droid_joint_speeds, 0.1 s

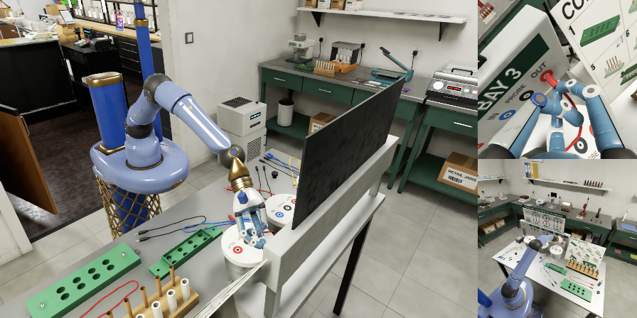R joints 13 44 16 79 -77 25 -132, 789 -109 209, 72 -32 -62, -70 -29 -66, 13, tips 0 28 100, 7 3 142, -8 4 142. Torso joints 579. Base. Camera 1102 -564 794, -57 64 -51, 75 67 2

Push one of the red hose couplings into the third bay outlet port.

[0.09, -0.03, -0.08, 0.39, -2.80, -0.27, 2.74, 0.90, 0.000, 0.000, 0.000, 0.000, 0.000, 0.000, 0.000, 0.000, 0.000, 0.000, 0.000, 0.000, 0.00]
